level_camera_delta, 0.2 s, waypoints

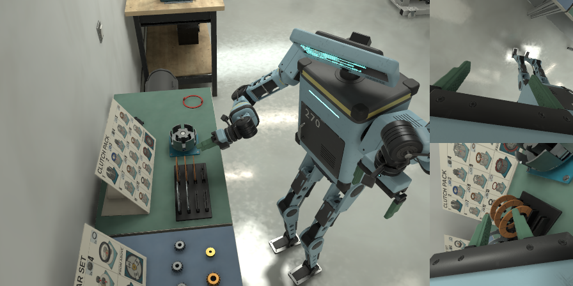R -68 1075 1028, -90 43 -11, 32 79 53, 40. L 405 771 553, 0 100 0, -43 0 90, 110. Base. Camera 1217, -1 71 70, 100 1 0

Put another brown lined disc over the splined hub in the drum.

R501514478498501519500 L500500500500500500500 B500500500
